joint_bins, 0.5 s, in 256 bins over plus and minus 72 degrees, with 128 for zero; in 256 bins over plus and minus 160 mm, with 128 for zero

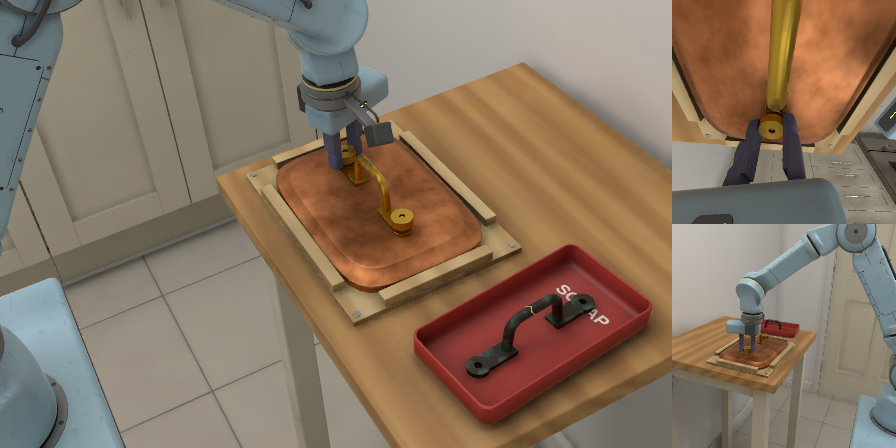R joints 0 25 7 104 -20 59 -117, 542 44 47, 0 0 -100, -94 -34 0, 24. Torso joints 373. Camera 198 -744 709, 29 69 -67, 89 -45 -8

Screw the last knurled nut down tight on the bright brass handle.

108 129 105 126 140 129 223 54 128
